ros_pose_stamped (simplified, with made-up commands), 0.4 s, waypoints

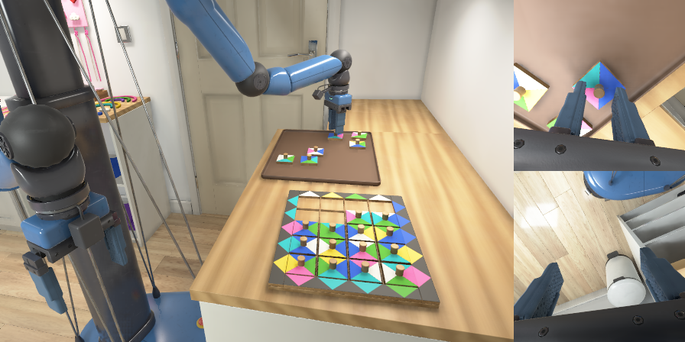R 258 -239 84, 0 0 -100, 0 100 0, 94. L 360 658 41, 0 0 -100, -74 67 0, 33. Base. Camera 672 -436 430, -46 77 -44, 87 48 -5
right_pose: {position: {x: 0.2583, y: -0.2395, z: 0.0839}, orientation: {x: 0.000, y: -1.000, z: 0.000, w: 0.000}}
right_gripper: {position: 0.0940}
left_pose: {position: {x: 0.3597, y: 0.6581, z: 0.0414}, orientation: {x: 0.407, y: -0.913, z: -0.002, w: 0.000}}
left_gripper: {position: 0.0332}
base: {forward: 0.0000, left: 0.0000, turn_left: 0.000}

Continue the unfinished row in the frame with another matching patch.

right_pose: {position: {x: 0.2584, y: -0.2393, z: 0.0839}, orientation: {x: 0.000, y: -1.000, z: 0.000, w: 0.000}}
left_pose: {position: {x: 0.3597, y: 0.6582, z: 0.0251}, orientation: {x: 0.407, y: -0.913, z: -0.002, w: 0.000}}
left_gripper: {position: 0.0062}
base: {forward: 0.0001, left: -0.0001, turn_left: 0.000}
